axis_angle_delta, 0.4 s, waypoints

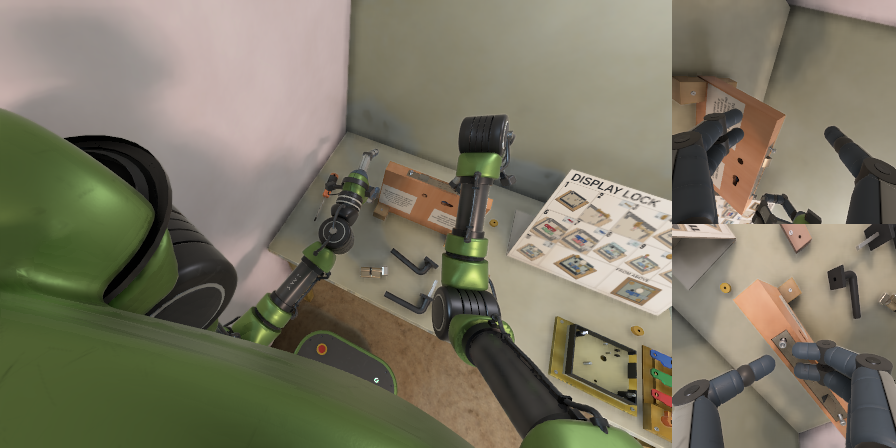R 642 -79 226, 4 -4 -100, -87 50 -5, 17, tips 0 -17 129, 12 16 131, -12 17 130. L 569 162 230, 91 -4 -42, 42 25 87, 90, tips 0 54 146, 12 -53 147, -12 -52 147. Base. Camera 91 31 825, 43 22 -88, 46 -89 0

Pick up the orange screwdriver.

right position: 0.0 0.0 0.4; rotation: 0.88 -0.46 0.10 0.2; gripper: 1.7; thumb: 0.0 0.1 0.0; index: 0.0 0.0 0.0; middle: 0.0 0.0 0.0
left position: 0.0 0.0 0.0; gripper: 9.0; thumb: 0.0 0.0 0.0; index: 0.0 0.0 0.0; middle: 0.0 -0.1 0.0
base: 0.0 0.0 0.0
